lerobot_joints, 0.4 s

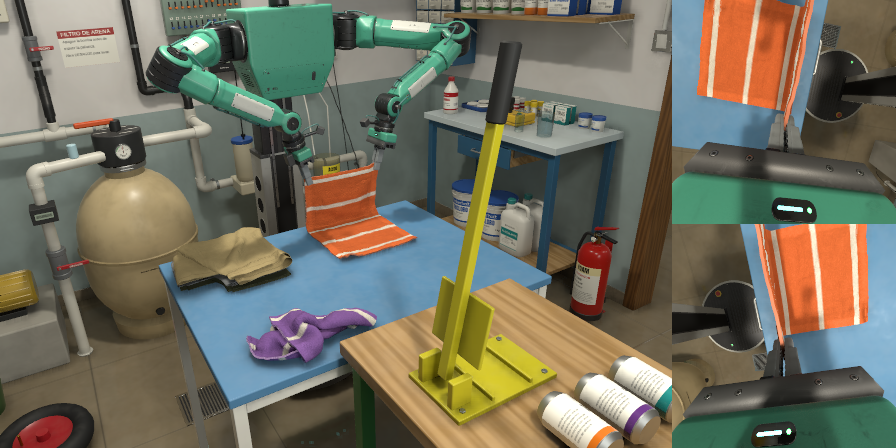R joints 88 37 -126 122 -114 45 4, 411 -102 1012, 0 27 -96, 100 -1 0, 4. L joints 85 47 -122 123 67 -47 -8, 413 154 1010, 0 -27 -96, -100 1 -1, 3. Torso joints 865. Base. Camera 1905 -784 1586, -81 42 -41, 48 88 -5
{"right_j1.pos": 88.2, "right_j2.pos": 36.8, "right_j3.pos": -125.7, "right_j4.pos": 122.3, "right_j5.pos": -114.5, "right_j6.pos": 45.2, "right_j7.pos": 3.5, "right_grip.pos": 4, "left_j1.pos": 84.6, "left_j2.pos": 47.1, "left_j3.pos": -122.0, "left_j4.pos": 123.4, "left_j5.pos": 66.9, "left_j6.pos": -47.4, "left_j7.pos": -8.1, "left_grip.pos": 3, "t1.pos": 865.2, "forward.pos": 0.0, "left.pos": 0.0, "turn_left.pos": 0.0}

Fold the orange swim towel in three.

{"right_j1.pos": 81.0, "right_j2.pos": 35.8, "right_j3.pos": -124.4, "right_j4.pos": 115.8, "right_j5.pos": -106.6, "right_j6.pos": 43.9, "right_j7.pos": -5.1, "right_grip.pos": 6, "left_j1.pos": 80.0, "left_j2.pos": 44.1, "left_j3.pos": -123.7, "left_j4.pos": 116.6, "left_j5.pos": 74.9, "left_j6.pos": -44.5, "left_j7.pos": -14.8, "left_grip.pos": 0, "t1.pos": 865.1, "forward.pos": 0.0, "left.pos": -0.1, "turn_left.pos": 0.0}
